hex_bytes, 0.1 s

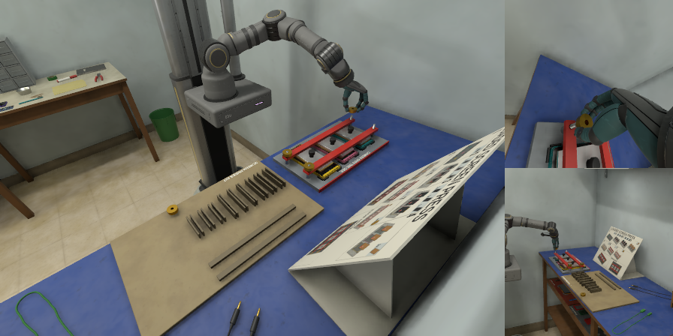R 324 420 789, 0 100 -1, 100 0 -1, 21, tips 13 22 104, 20 54 105, 5 56 105. Base. Camera 1288, -6 64 76, 100 9 0

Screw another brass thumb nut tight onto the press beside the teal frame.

7FE804811800800800ED6800800800800800800800800800800800800
